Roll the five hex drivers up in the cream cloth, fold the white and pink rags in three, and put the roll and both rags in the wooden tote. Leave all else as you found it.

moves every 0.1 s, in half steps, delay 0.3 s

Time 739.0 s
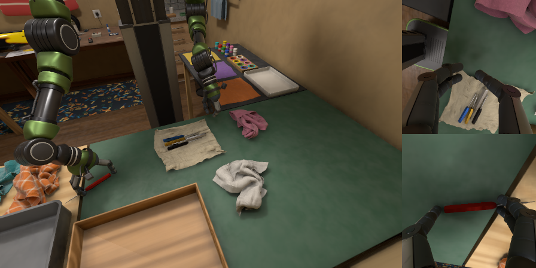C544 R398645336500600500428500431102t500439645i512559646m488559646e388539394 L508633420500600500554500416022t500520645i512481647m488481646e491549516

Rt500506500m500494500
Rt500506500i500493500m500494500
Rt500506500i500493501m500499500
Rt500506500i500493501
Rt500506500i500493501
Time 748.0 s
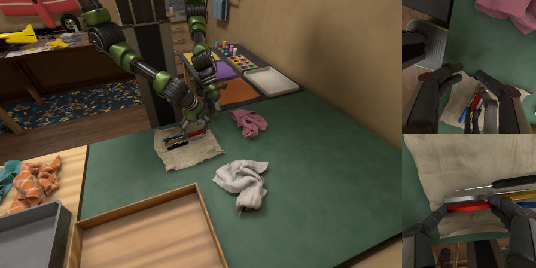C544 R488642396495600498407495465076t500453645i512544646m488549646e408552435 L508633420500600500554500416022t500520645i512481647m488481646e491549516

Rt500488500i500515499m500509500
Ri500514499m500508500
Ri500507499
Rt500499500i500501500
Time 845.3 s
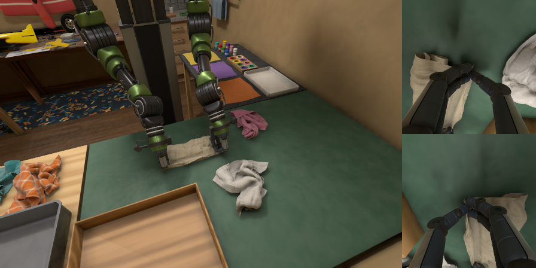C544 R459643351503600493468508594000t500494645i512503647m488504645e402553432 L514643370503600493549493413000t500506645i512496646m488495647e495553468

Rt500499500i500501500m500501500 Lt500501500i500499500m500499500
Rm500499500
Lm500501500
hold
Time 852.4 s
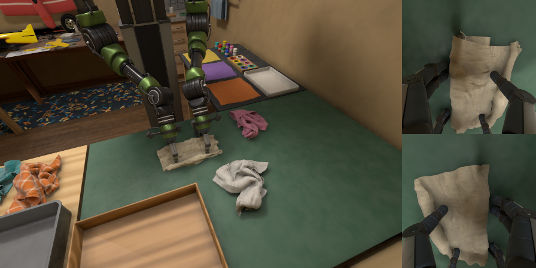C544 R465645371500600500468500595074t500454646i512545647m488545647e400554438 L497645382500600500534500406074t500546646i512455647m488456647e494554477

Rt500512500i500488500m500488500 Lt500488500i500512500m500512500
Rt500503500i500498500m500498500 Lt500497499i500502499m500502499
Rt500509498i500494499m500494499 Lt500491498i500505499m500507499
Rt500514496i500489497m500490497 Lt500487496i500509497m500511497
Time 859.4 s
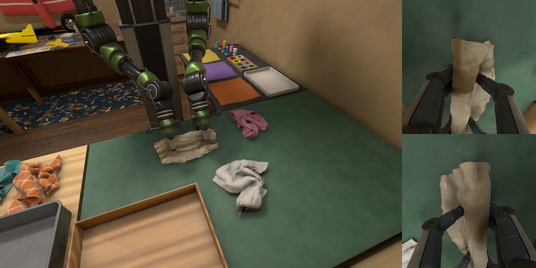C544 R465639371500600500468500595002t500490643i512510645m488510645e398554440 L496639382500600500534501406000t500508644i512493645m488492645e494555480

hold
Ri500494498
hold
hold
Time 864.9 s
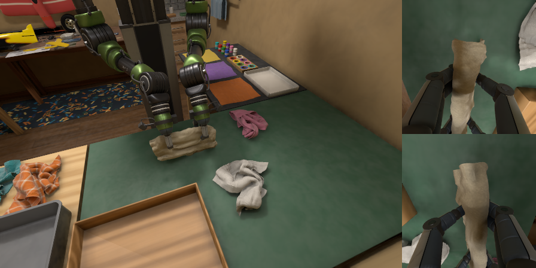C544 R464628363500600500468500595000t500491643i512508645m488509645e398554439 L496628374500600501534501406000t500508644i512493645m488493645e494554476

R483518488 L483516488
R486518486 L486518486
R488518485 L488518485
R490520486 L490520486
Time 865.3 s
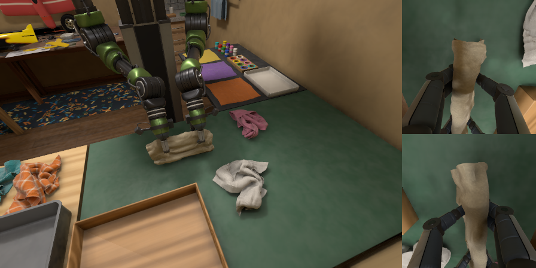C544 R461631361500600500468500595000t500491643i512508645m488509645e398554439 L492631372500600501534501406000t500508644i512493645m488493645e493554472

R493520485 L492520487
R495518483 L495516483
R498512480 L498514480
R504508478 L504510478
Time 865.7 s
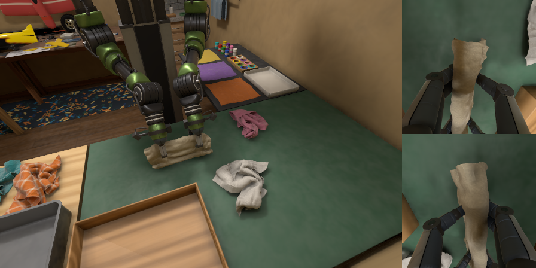C544 R459634358500600500468500595000t500491643i512508645m488509645e398554437 L490634369500600501534501406000t500508644i512493645m488493645e493554469

R506506477 L507506475
R509504474 L509504474
R509502474 L509502474
R507502473 L509502474
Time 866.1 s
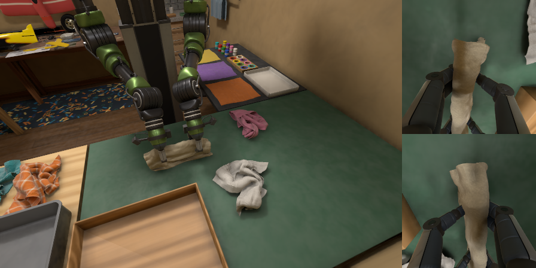C544 R459637355500600500468500595000t500491643i512508645m488509645e400553434 L490637366500600500534501406000t500508644i512493645m488493645e492553464

R507500473 L509502474
R506502477 L508502477
R506500483 L506500483
R503500491
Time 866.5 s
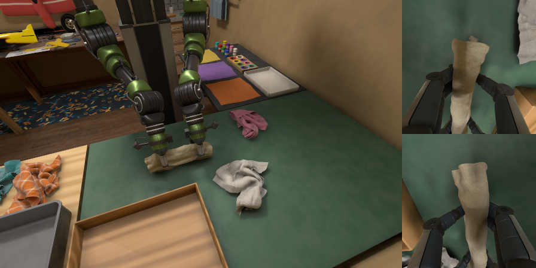C544 R460637350500600500468500595000t500491643i512508645m488509645e403552430 L492638361500600501534501406000t500508644i512493645m488493645e492552459

hold
hold
L499498502
hold
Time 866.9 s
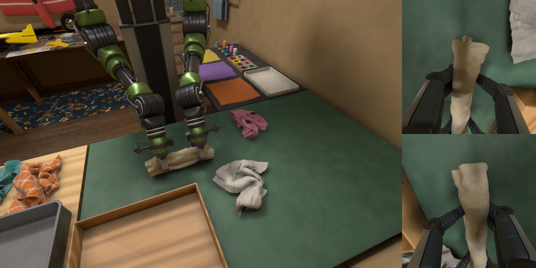C544 R461638347500600500468500595000t500491643i512508645m488509645e405551427 L493638358500600501534501406000t500508644i512493645m488493645e492550455

hold
hold
hold
hold
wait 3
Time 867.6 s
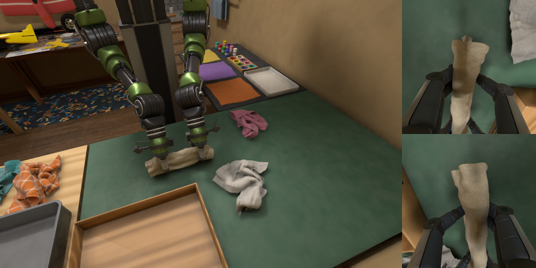C544 R461638347500600500468500595000t500491643i512508645m488509645e405551427 L493638358500600500534500406000t500508644i512493645m488493645e492550455

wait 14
R501500498 L501500498
R502504494 L503504492
R505506487 L505508487
R506510483 L507510481
R507512481 L507512481
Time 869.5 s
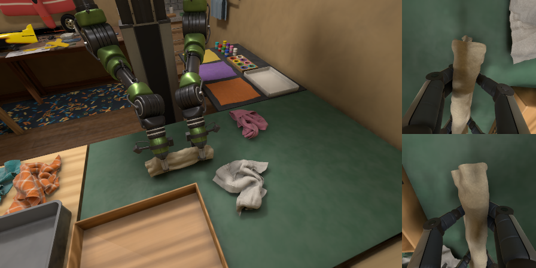C544 R461638347500600500468500595000t500491643i512508645m488509645e406551427 L493638358500600500534501406000t500508644i512493645m488493645e492550455

R506512483 L506512483
R505510487 L505510487
R503508491 L503510492
R502508494 L502508494
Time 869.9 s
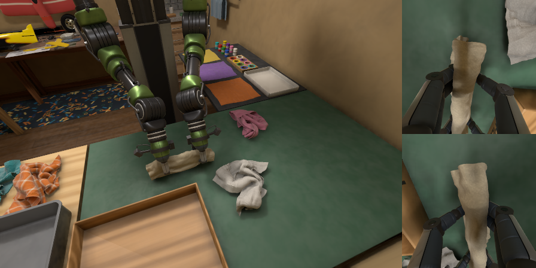C544 R462640344500600500468500595000t500491643i512508645m488509645e408550424 L494640355500600501534501406000t500508644i512493645m488493645e492549451

R501508496 L501508496
R501508496 L501506496
R501508496i500494498 L501504496
Rt500508497 L501502496
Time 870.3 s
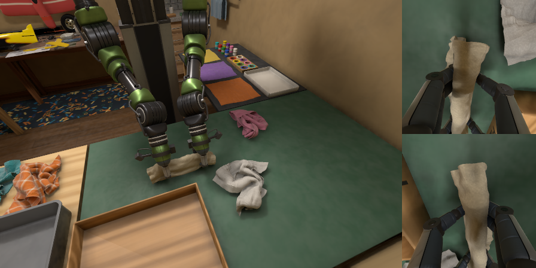C544 R463642342500600500468500595000t500491643i512508645m488509645e410549421 L495642353500600500534501406000t500508644i512493645m488493645e492548447

L501502498
hold
hold
hold
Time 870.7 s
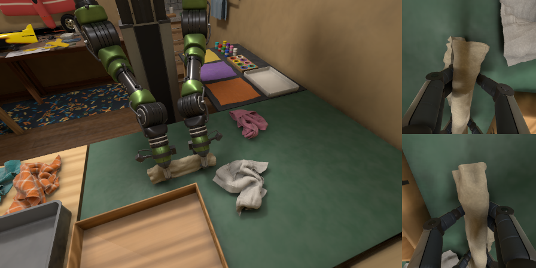C544 R464642341500600500468500595000t500491643i512509645m488509645e411548419 L495643352500600500534500406000t500508644i512493645m488493645e492547445

hold
hold
hold
hold
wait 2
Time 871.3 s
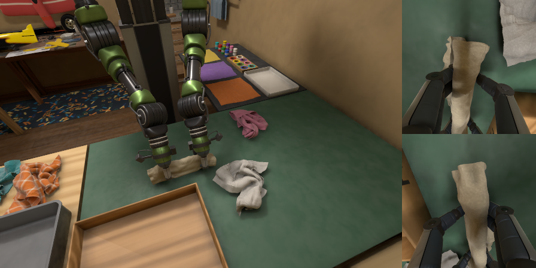C544 R464642341500600500468500595001t500491643i512509645m488509645e411548419 L495643352500600500534500406000t500508644i512493645m488493645e492547445

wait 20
Rt500505498i500497499m500496499 Lt500495497i500504498m500504498
R497506503t500493501i500508501m500508501 L499500502t500507501i500492501m500492501
R496504505t500479502i500521502m500520502 Lt500522502i500478501m500478502
R496500505t500475502i500524502m500524501 L499498504t500526502i500476501m500475502
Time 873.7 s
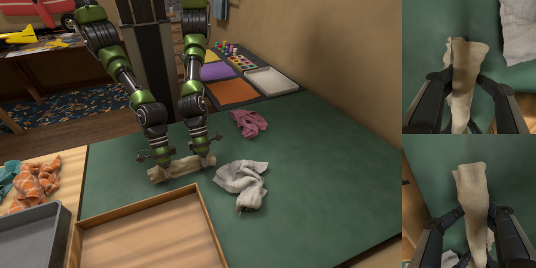C544 R464642341500600500468500595001t500491643i512509645m488509645e411548419 L495643352500600500534500406000t500508644i512493645m488493645e492547445

R498494506t500479501m500521500 Lt500521501i500478500m500480501
R498492506t500489500 L498496506t500510500i500489500m500489500
R498494506t500497500m500504500
L499498504m500499500
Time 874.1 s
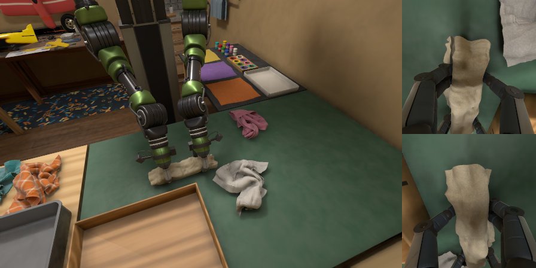C544 R463643341500600500468500595040t500471646i512528647m488528647e411548419 L495643352500600501534501406040t500529646i512473647m488472647e492547445

R499500502m500499500
R499500502m500499500
R499500502
R499500504 L501498504
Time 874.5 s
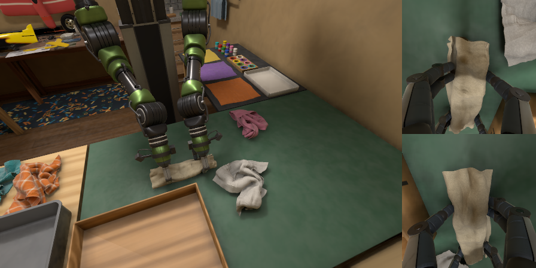C544 R463642342500600500468500595052t500465645i512533647m488535646e410548420 L495643353500600500534500406053t500535645i512466647m488466647e492547446

hold
hold
R499500504 L499500504
hold
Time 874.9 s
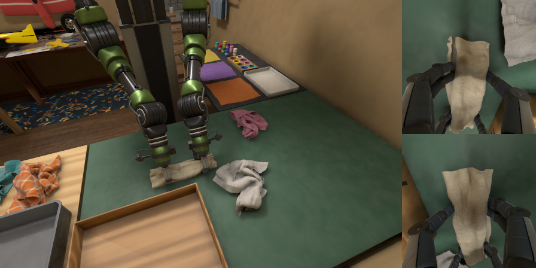C544 R463642342500600500468500595052t500465646i512533647m488535646e410548420 L495643353500600500534501406052t500535645i512466647m488466647e492547446

hold
hold
R499500504
L499498504
hold
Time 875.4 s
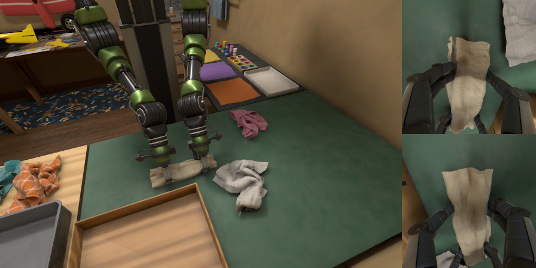C544 R463642342500600500468500595052t500465646i512533647m488535646e410548420 L495643353500600500534500406052t500535645i512466647m488466647e492547446

hold
hold
hold
Rt500501500
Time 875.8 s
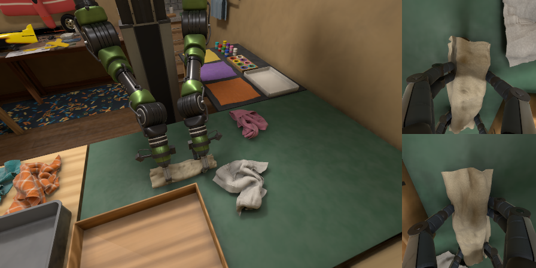C544 R463643342500600500468500595052t500465646i512533647m488535646e410548420 L495643353500600500534500406052t500535645i512466647m488466647e492547447

Rt500491500i500509500m500508500 Lt500508500i500492500m500492500
Rt500488500i500511500m500509500 Lt500510500i500490500m500490500
Ri500509500
Rt500496500
Rm500502500
Rt500501500 L500498500
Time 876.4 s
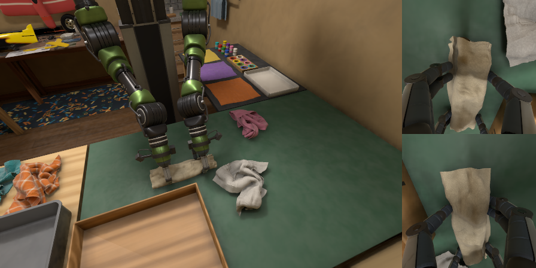C544 R463643342500600500468500595064t500458646i512539647m488540647e410548420 L495643353500600500534501406063t500541646i512460647m488461647e492547447

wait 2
R499498504 L500498500
hold
R499496504 L500496500
R499494504 L500494500
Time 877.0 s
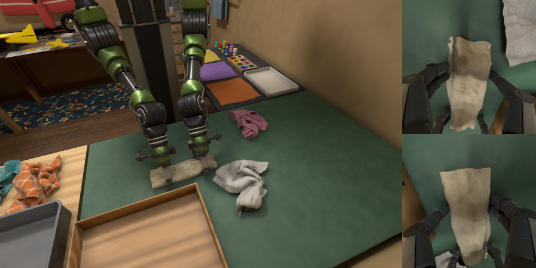C544 R463643342500600500468500595072t500454646i512544647m488544647e410548420 L495643353500600500534500406072t500545645i512456647m488456647e492547446

R499490504 L500490500
R499486504 L499488502
R499482502 L499482502
R499476502 L499474502
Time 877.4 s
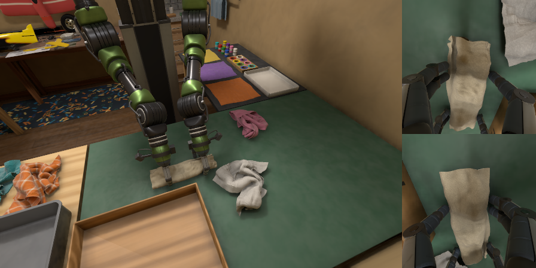C544 R463642342500600500468500595072t500454646i512544647m488544647e410549421 L495643353500600500534500406072t500545645i512456647m488456647e492547446

R499468502 L501466504
R499460502 L501458503
R500456500 L501454503
R502456501 L500452500
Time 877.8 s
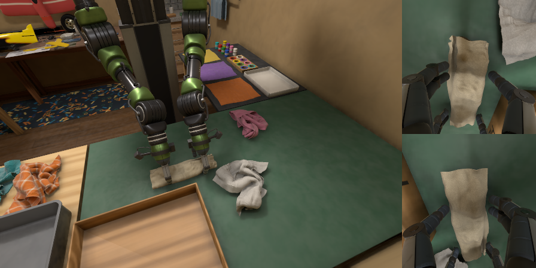C544 R463640343500600500468500595072t500454646i512544647m488544647e409549422 L495640353500600500534500406072t500545645i512456647m488456647e492548448

R503458499 L500456500
R501458496 L501458498
R501462496 L501462498
R501468496 L501470498
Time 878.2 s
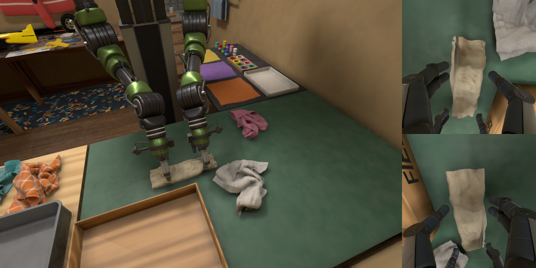C544 R463633342500600500468500595072t500454646i512544647m488544647e407550424 L495634353500600500534500406072t500545645i512456647m488456647e492549451

R501478498 L500478500
hold
L499494502
hold
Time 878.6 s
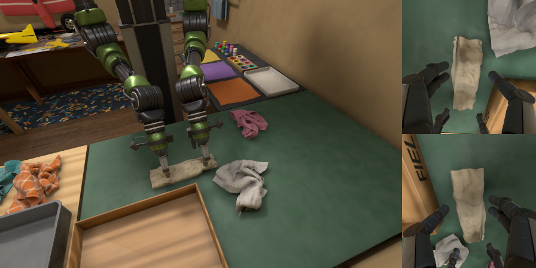C544 R463627342500600500468500595072t500454646i512544647m488544647e406551425 L495627352500600500534500406072t500545645i512456647m488456647e493550452

hold
R508492501t500508500i500492500m500492500 L513492500500496500500t500492500i500508500m500508500
R519486500t500512500i500488500m500488500 L530486500500490500500t500488500i500512500m500512500
R534476499500498500500t500512500i500488500m500488500 L553476500500484500500t500488500i500512500m500512500
R547468498t500512500i500488500m500488500 L570468499500478500500t500488500i500512500m500512500
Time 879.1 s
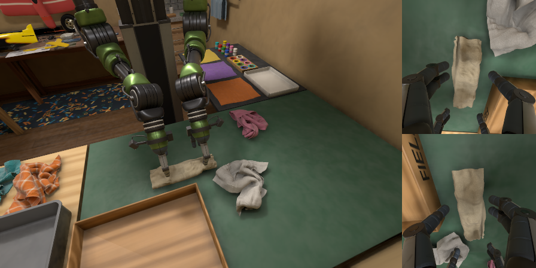C544 R463626341500600500468500595072t500454646i512544647m488544647e406550425 L495626352500600500534501406072t500545645i512456647m488456647e493550453

R556462498500496500500t500512500i500488500m500488500 L581462499500474500500t500488500i500512500m500513500
R558462499t500512500i500487500m500488500 L585462498500472500500t500488500i500512500m500513500
R558460497500496500500t500504499i500497499m500497499 L585460498500472500500t500497499i500502499m500503499
R556462498t500512496i500490497m500491497 L585462500501474498500t500488496i500509497m500509497
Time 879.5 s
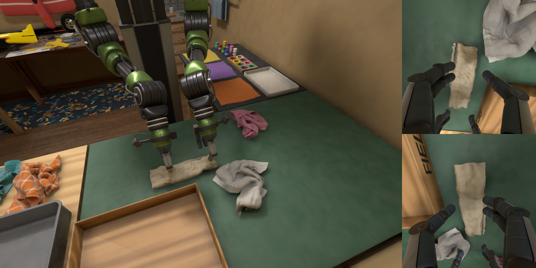C544 R468623341500600500468500595047t500467646i512531647m488531647e409550423 L502623352500600501541501409047t500532646i512468647m488469647e494550453

R556464497500496500500t500502499i500498499m500499499 L584464498499476497500t500498500i500502500m500502500
R558470497t500511497i500491498m500491498 L584468496501478498500t500490497i500508498m500509498
R561476494500496500500t500499502i500500502m500501502 L585476494500480500500t500484493i500513496m500514495
R563482495t500503500i500498500m500498500 L584482491500484500500t500500501i500500501m500501500
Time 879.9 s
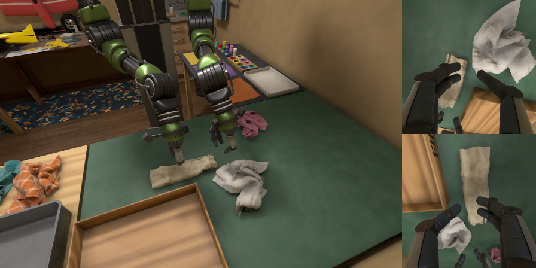C544 R477617340500600500466500594026t500478645i512521646m488521646e414547420 L516617351499600500554501416026t500522644i512478646m488479646e497549451

R564484493500496500500t500511496i500491497m500491498 L584484489500486500500t500496500i500504500m500504500
R563486495t500497501i500501501m500500501 L584486489501486498500t500511505i500494503m500492503
R563484495498496499500 L584486489501486498500m500494502
R561486494498496499500i500506502 L582486489499486497500
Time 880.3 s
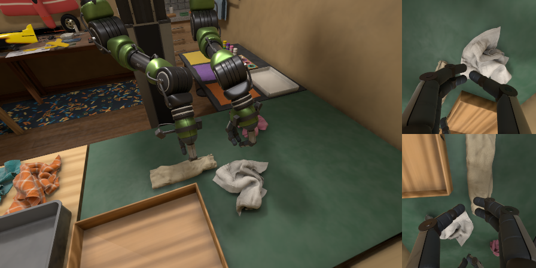C544 R487613339499600500464499593016t500484644i512517646m488518646e421544416 L530613350499600500564501423002t500508640i512488643m488490643e501548448

R561486494 L582484489498486499500
R560486493501496498500 L580486490500486500500
R551486495m500501500 L568486492500488500500
R539488497 L553490493
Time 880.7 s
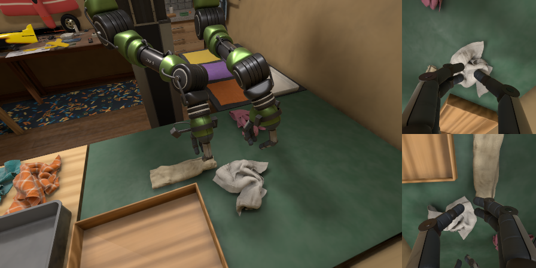C544 R498611338499600500462500593017t500482645i512517647m488517646e429539412 L544611348500600500570501428018t500518645i512483646m488483646e506545443

R523492500500498500500 L533492497
L513494498501498498500
hold
hold
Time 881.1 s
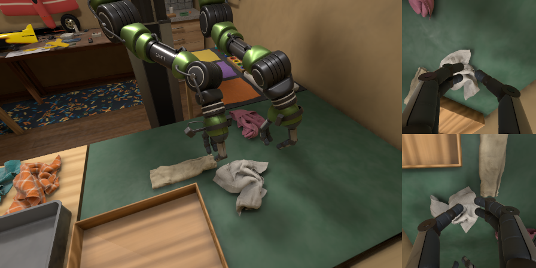C544 R507609337500600500461500592020t500481645i512518646m488518647e436532408 L556609346499600500574501433020t500519645i512482646m488482646e512541438

hold
hold
hold
hold
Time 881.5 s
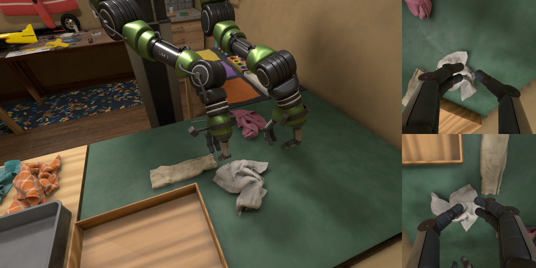C544 R509609337499600500460500592020t500481645i512518646m488518647e438531407 L558609346500600501575501434020t500519645i512482646m488482646e513540437

R496498501 L495496502
R496498501
hold
hold
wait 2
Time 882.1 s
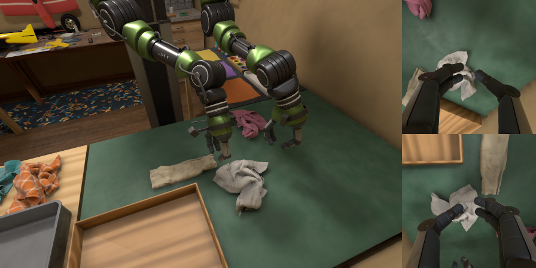C544 R509609337499600500460500592020t500481645i512518646m488518647e438531407 L558609346500600501575501434020t500519645i512482646m488482646e512541437

L497498501497498501500
L494498500497494503500
L490500499494490506500
L486500497492486510500
L481500493489480513500
L480500491486476516500
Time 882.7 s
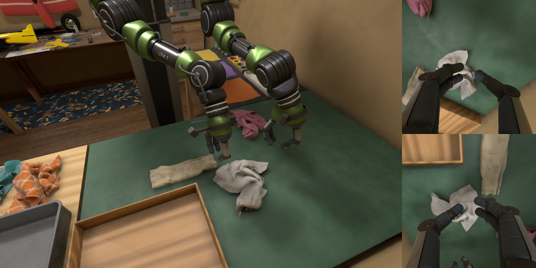C544 R509609336499600500460500592020t500481645i512518646m488518647e438531407 L558609346499600500576501435020t500519645i512482646m488482646e512541437

L477498488484470520500
L473498486481466523500
L470496483480462527500
L471494481479456531500
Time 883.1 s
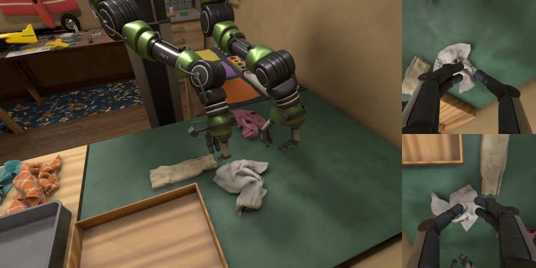C544 R509609336499600500460500592020t500481645i512518646m488518647e438531407 L555609344492599493583503444020t500519645i512482646m488482646e512541438

L472490477476452532500
L473488474475446536500
L476486471474442538500
L479482469473438539500
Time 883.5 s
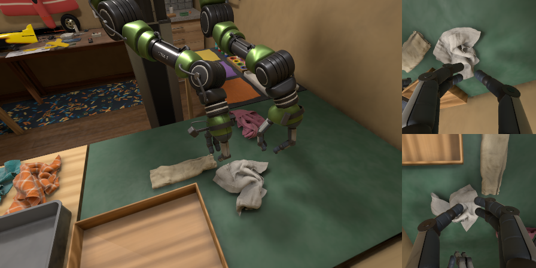C544 R509609336499600500460500592020t500481645i512518646m488518647e438531407 L550609341480595478592511463020t500519645i512482646m488482646e512542439

L485478469471434541500
L492476469470432543500
L498474470471428545500
L506472470471424547500
